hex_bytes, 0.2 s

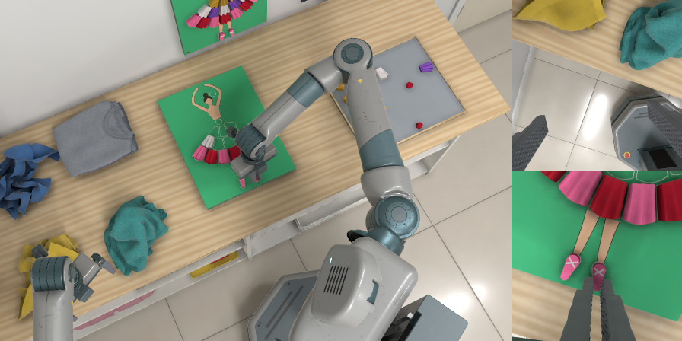R -21 1632 568, 3 100 -4, 80 0 59, 11. L -414 1375 185, 0 100 0, 59 0 81, 128. Base. Camera 2479, -1 94 34, 100 1 0

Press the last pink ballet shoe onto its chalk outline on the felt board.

7FE8037F97F67F3800EA6800800800800800800000800800800
